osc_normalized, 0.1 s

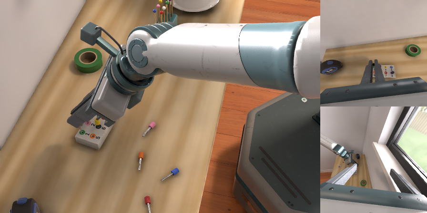R 554 -317 431, 81 29 -51, 42 -89 16, 128. L 765 -84 69, 44 -42 -79, -69 -72 0, 8. Camera 873 422 710, -31 -55 -78, -86 51 -2

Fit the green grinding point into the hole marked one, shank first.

[0.000, 0.000, 0.000, 0.000, 0.000, 0.000, -1.00, -0.001, 0.001, -0.011, 0.000, 0.000, 0.000, 1.00]
